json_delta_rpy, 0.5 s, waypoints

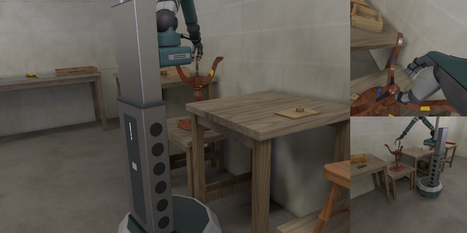R 540 409 1034, -5 24 -97, 94 35 4, 50, tips 16 14 124, 24 79 126, 7 79 125. Base. Camera -637 -1131 1154, 52 81 -26, 83 -55 -6

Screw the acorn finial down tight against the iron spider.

{"arm": {"position": {"x": -24.9, "y": -18.1, "z": 81.4}, "rotation": {"roll": -12.1, "pitch": -3.3, "yaw": 16.0}, "grip": 0.52, "thumb": {"thumb_x": 0.2, "thumb_y": -0.4, "thumb_z": 0.4}, "index": {"index_x": 0.0, "index_y": 0.2, "index_z": 0.2}, "middle": {"middle_x": 0.2, "middle_y": 0.1, "middle_z": -0.1}}}
